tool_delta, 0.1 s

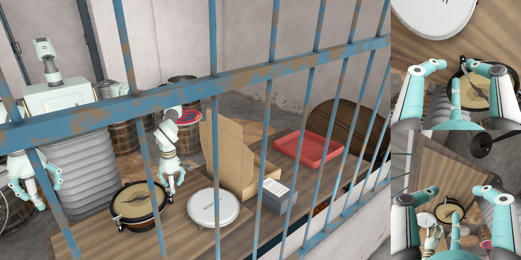R -465 456 520, 0 100 -1, -48 0 88, 74, tips 0 -45 146, 39 22 147, -39 22 147. L -133 661 779, 0 100 0, 12 0 -99, 43, tips 0 31 147, 25 -15 147, -25 -15 146. Base. Camera 822, -3 46 89, 100 6 0

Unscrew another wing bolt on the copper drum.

R501499501500500500501t500500500i500501500m500501500 L487512502500500500499t500498500i501500500m499499500 B500500500
